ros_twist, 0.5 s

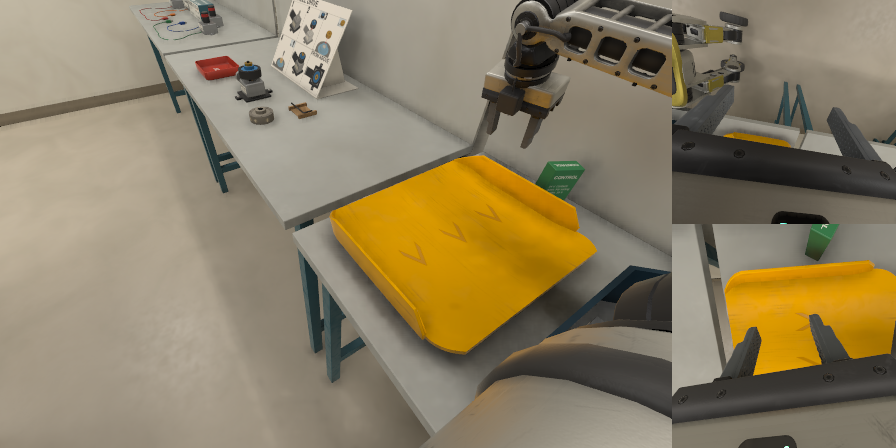R 388 -603 195, 5 -31 -95, -99 -16 0, 58. L 380 150 406, 0 0 -100, 100 0 0, 110. Base. Head -32 45. Camera 109 -43 485, 60 -37 -71, -53 -85 0

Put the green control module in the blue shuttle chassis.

right_twist: {linear: {x: -0.101, y: -0.183, z: -0.085}, angular: {x: -0.14, y: 0.01, z: -0.75}}
right_gripper: {position: 0.058}
left_twist: {linear: {x: 0.000, y: 0.000, z: 0.000}, angular: {x: 0.00, y: 0.00, z: 0.00}}
left_gripper: {position: 0.110}
cmd_vel: {linear: {x: 0.000, y: 0.000}, angular: {z: 0.000}}
head: {pan: 0.00, tilt: 0.00}
